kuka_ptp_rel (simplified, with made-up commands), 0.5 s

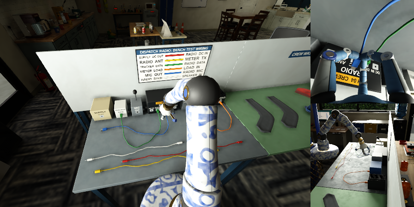R joints 11 34 9 106 -15 17 -73, 615 -36 60, 40 -2 -91, 14 99 4, 4, tips 0 -17 133, 4 0 132, -6 6 134. Torso joints 540. Base. Head -10 42. Camera 22 137 721, 73 -13 -67, -17 -99 0

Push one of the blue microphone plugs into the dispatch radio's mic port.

PTP_REL {A1 -1.78, A2 6.94, A3 -1.46, A4 -4.81, A5 -1.41, A6 -2.04, A7 0.37}
GRIP(0.0)
